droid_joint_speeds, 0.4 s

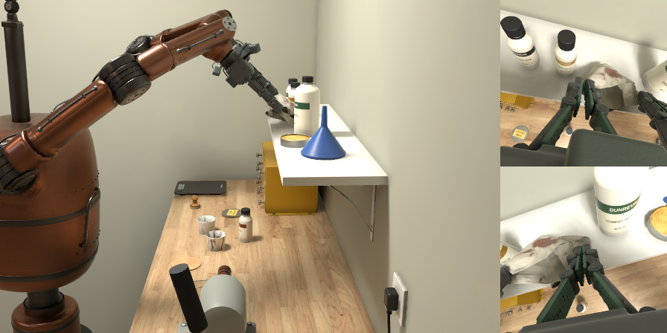R joints 127 31 -91 50 -88 75 -129, 754 33 493, 71 -4 -71, -5 -100 0, 1. L joints 126 59 -94 68 -81 68 -146, 745 167 521, 71 -4 -71, -6 -100 0, 7. Torso joints 447. Camera 649 -1678 811, 1 96 -28, 100 -2 -1

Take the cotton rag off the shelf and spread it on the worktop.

[0.08, 0.14, 0.07, 0.10, 0.07, 0.09, -0.12, 1.00, 0.12, 0.05, 0.02, 0.09, 0.00, 0.16, 0.11, 0.95, 0.000]
